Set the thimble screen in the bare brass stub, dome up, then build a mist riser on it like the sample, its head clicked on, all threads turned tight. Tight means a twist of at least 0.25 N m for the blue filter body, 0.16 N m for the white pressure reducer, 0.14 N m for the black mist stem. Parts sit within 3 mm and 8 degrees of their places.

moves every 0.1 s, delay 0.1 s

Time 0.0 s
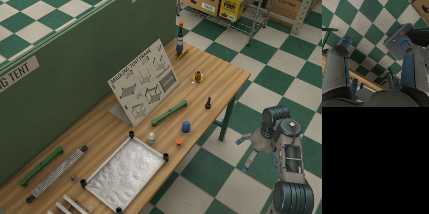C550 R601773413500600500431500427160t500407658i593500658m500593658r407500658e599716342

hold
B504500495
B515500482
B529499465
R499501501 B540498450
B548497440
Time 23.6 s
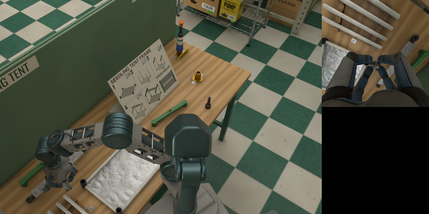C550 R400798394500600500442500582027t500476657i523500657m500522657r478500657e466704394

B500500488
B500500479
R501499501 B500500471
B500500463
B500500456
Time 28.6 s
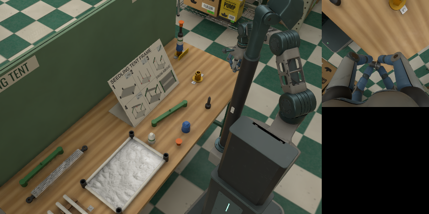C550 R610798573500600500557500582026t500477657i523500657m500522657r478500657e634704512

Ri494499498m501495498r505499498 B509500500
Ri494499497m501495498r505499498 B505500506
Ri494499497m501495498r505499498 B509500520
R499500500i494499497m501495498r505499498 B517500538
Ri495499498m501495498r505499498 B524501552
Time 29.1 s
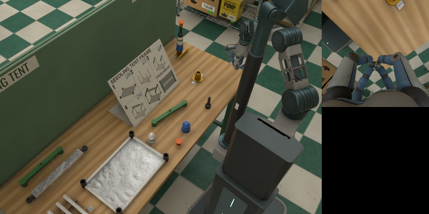C550 R610798576500600500555500584026t500477657i523500657m500522657r478500657e634704515

R499500500i495499498m501495498r505499498 B528501561
Ri495499498m501495498r505499498 B530502564
R500500500i494499498m501495498r505499498 B529502563
Ri494499498m501495498r505499498 B526501555
Rt500503499i494499498m501495498r505499498 B520501541
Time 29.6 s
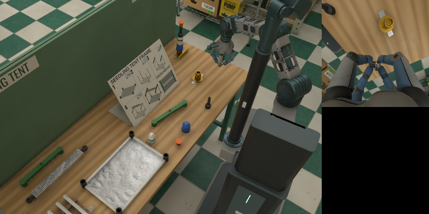C550 R582798583500600500532500595026t500477657i523500657m500522657r478500657e620704531

Ri494499498m501495498r505499498 B513500527
R501499500i494499498m501495498r505499498
R502499500i494499498m501495498r505499498
Ri494499497m501495497r505499498
Ri494499497m501495497r505499498
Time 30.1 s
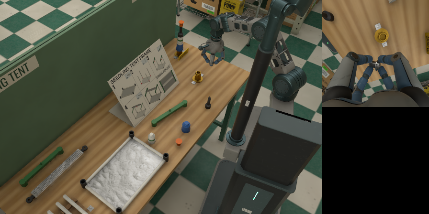C550 R575798584500600500526500596026t500477657i523500657m500522657r478500657e617704533

Ri494499497m501495498r505499498
Ri495499498m501495499r505499498
Ri495499498m501496499r505499498
Ri495499498m501495498r505499498
Ri494499498m501495498r505499498
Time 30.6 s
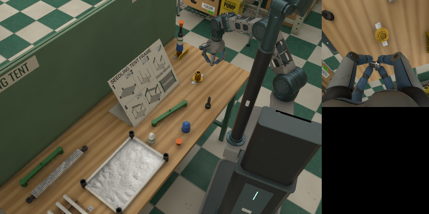C550 R575798584500600500526500596026t500477657i523500657m500522657r478500657e617704533

Ri494499498m501495498r505499498
Ri494499498m501495498r505499498
R503503500i494499498m501495498r505498498
R508509501i494498497m501495498r505498498
R515518503i494498497m501495498r505498498
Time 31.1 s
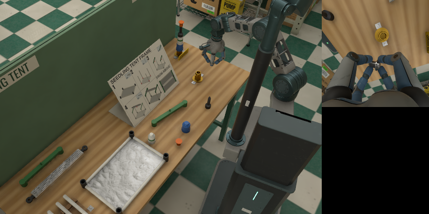C550 R576799584500600500526500596026t500477657i523500657m500522657r478500657e618704534

R522529505i494498497m501495498r505498498
R525536504i495498498m501495498r505498498
R523537504i495498498m501495498r505498498
R517535503i495498498m501495498r505498498
R511532502i495498498m501495498r505498498
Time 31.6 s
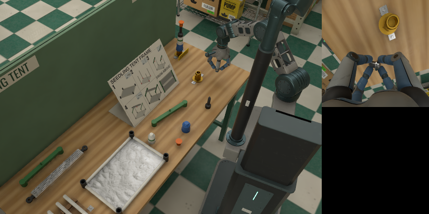C550 R587816587500600500526500596026t500477657i523500657m500522657r478500657e621710539

R506527501i495498498m501495498r505498498
R502521500i495498498m501495498r505498498
R500515499i495498498m501495498r505498498
R500510500i495498498m501496498r504498498
R500505500t500502499i498499499m500498499r502499499
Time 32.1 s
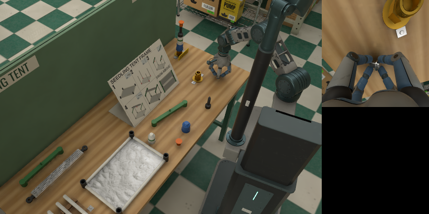C550 R589828587500600500526500596026t500477657i523500657m500522657r478500657e619715542

Rt500499500i501500500m500501500r499500500
Rt500497500i502500500m500502500r498500500
Rt500495500i504500500m500504500r496500500
Rt500492500i508500500m500509500r491500500
Rt500494500m500508500
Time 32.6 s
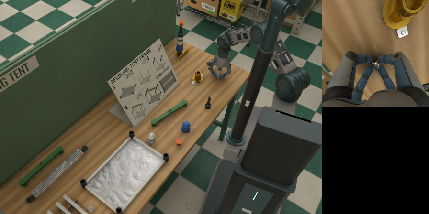C550 R589829587500600500526500596031t500474657i525500657m500524657r476500657e619716542

hold
Rr498500500
R501499499503500502500
R501497499508500505500
R501496498513500507500
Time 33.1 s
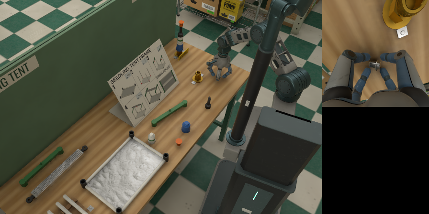C550 R589828587498600503526497596045t500468657i532500657m500532657r468500657e621714540

R501495498517500510500
R501495498520500511500
R502495498521500511500
R501496497520500512500
R502498497520500512500e510503483
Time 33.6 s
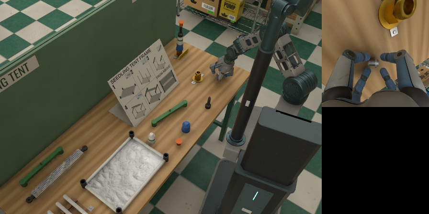C550 R589826587481591536529471591045t500468657i532500657m500532657r468500657e628707530

R502499498520500512500
R502499498521500511500
R500500499518500510500
R499500499513500508500
R500500499508500504500
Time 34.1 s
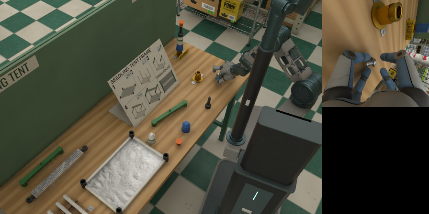C550 R589824587464569563538449577045t500468657i532500657m500532657r468500657e627713524

hold
R500501500
hold
Rm500499500r501500500
R500501500t500501500i498500499m500497499r502500499
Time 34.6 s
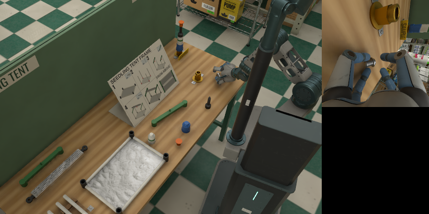C550 R589825587463565567539446574045t500468657i532500657m500532657r468500657e626714524

R499502500500501501500t500503499i494500498m500494498r506500498
R499503500t500504500i496500500m500496500r504500500
R499502500500501500500m500497501
R500502500t500503501i498500501m500498501r502500501
Rt500503501i497500501m500497501r503500501
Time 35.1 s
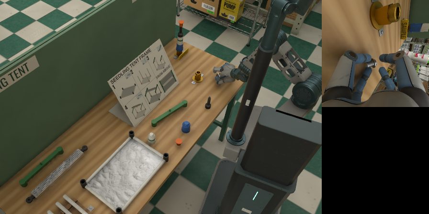C550 R589826587463565567540446574035t500473657i527500657m500527657r473500657e625716524

Rt500503501i496500501m500495501r504500501
R500501500t500504500i496500500m500495500r504500500
R500501500t500505500i495500500m500494500r505500500
Rt500499500i495500500m500494500r499500500
Rt500499500i495500500m500494500r499500500
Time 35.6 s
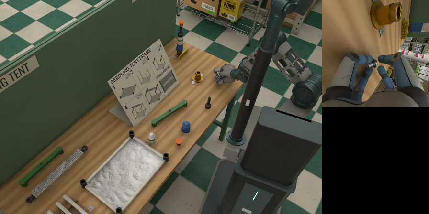C550 R589826587464565567540446574024t500477658i521500657m500520658r476500658e625716524

Ri495500500m500494500
Ri495500500m500494500
R500500500i495500500m500494500
R500498500i495500500m500497500
R500494500501499499500i495500500m500500499
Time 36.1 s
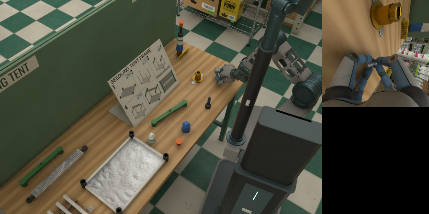C550 R589826587464565567540446574019t500475658i514500658m500513659r475500658e625716524

R500490500502497497500i495500500m500500499
R500489500504492492500i495500500
R500489500506487486500i494500500
R500491501509480478500t500502499i497500498m500497499r503500499
R501493501512472470500t500506498i494500496m500492496r508500497
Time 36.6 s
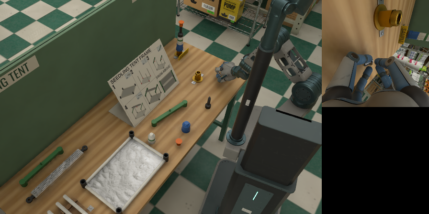C550 R589820587464566566512433573019t500476658i509500658m500514658r475500658e627710523

R500496500514467466500
R500498500514466466500t500504500i497500500m500495500r504500500
R500499500514465466500t500502501
R500500501514464466500t500502501m500495500r501500502
R499500501514463466500t500504501m500493499r503500501
